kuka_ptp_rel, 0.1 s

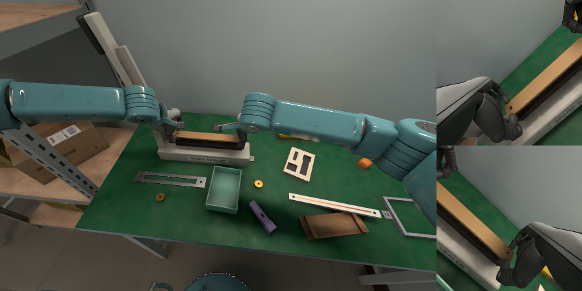R joints 85 22 -85 101 41 -86 81, 549 -54 100, 0 0 -100, 100 -6 0, 14, tips 17 26 107, 17 66 108, 6 44 67. L joints 105 42 -110 107 52 -60 77, 562 171 101, 0 0 -100, -100 5 0, 14, tips 18 -26 107, 18 -66 108, 7 -44 66. Torso joints 280. Base. Camera 158 4 513, 66 3 -75, 5 -100 0

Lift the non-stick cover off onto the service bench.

R: PTP_REL {A1 0.08, A2 0.33, A3 0.29, A4 2.16, A5 0.15, A6 -1.57, A7 1.00}
R: GRIP(0.0)
L: PTP_REL {A1 0.46, A2 1.03, A3 0.19, A4 2.42, A5 -0.28, A6 -1.19, A7 0.88}
L: GRIP(0.0)
L: SET_middle({middle_x 0.0, middle_y 0.0, middle_z -1.4})
